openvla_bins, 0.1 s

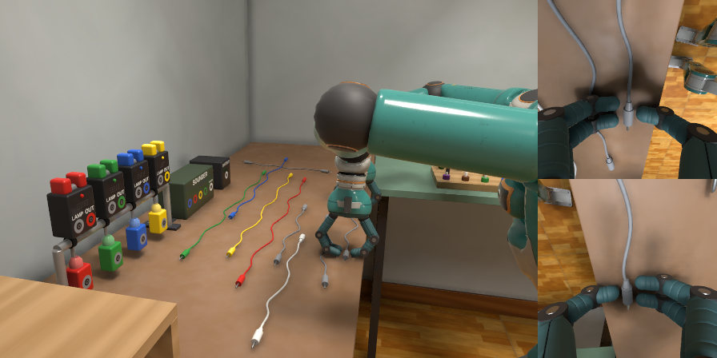R 242 80 1177, 2 90 43, -96 -9 25, 18, tips 0 -18 129, 12 16 130, -12 17 130. L 162 164 898, -5 99 13, 96 8 -27, 18, tips 0 18 129, 12 -16 129, -12 -17 130. Base. Camera 414, 0 -96 -29

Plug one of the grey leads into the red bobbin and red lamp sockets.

128 128 127 128 128 128 42 128 128 128 128 128 128 128 128 128 128 128 128 128 128 128 39 128 128 128 128 127 129 128 128 128 128 128 128
